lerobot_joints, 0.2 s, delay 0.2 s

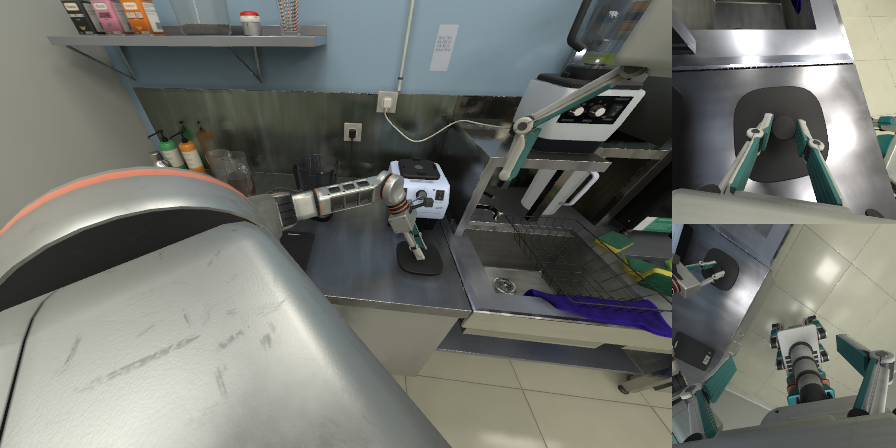R joints 129 2 -89 78 -95 123 -143, 416 52 1282, 0 0 -100, 0 -100 0, 144. L joints 45 45 -45 79 -121 81 -68, 651 301 847, 26 -49 -83, -89 -46 0, 36. Torso joints 324. Camera 94 67 1420, 47 60 -65, 78 -62 0
{"right_j1.pos": 129.1, "right_j2.pos": 1.5, "right_j3.pos": -88.9, "right_j4.pos": 77.7, "right_j5.pos": -94.8, "right_j6.pos": 123.4, "right_j7.pos": -143.0, "right_grip.pos": 100, "left_j1.pos": 45.3, "left_j2.pos": 44.7, "left_j3.pos": -44.9, "left_j4.pos": 79.4, "left_j5.pos": -121.3, "left_j6.pos": 80.7, "left_j7.pos": -67.9, "left_grip.pos": 25, "t1.pos": 324.2}

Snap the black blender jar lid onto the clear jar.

{"right_j1.pos": 129.2, "right_j2.pos": 1.5, "right_j3.pos": -88.9, "right_j4.pos": 77.8, "right_j5.pos": -94.8, "right_j6.pos": 123.4, "right_j7.pos": -142.9, "right_grip.pos": 100, "left_j1.pos": 49.5, "left_j2.pos": 51.6, "left_j3.pos": -42.2, "left_j4.pos": 94.2, "left_j5.pos": -127.4, "left_j6.pos": 86.2, "left_j7.pos": -45.3, "left_grip.pos": 18, "t1.pos": 324.3}
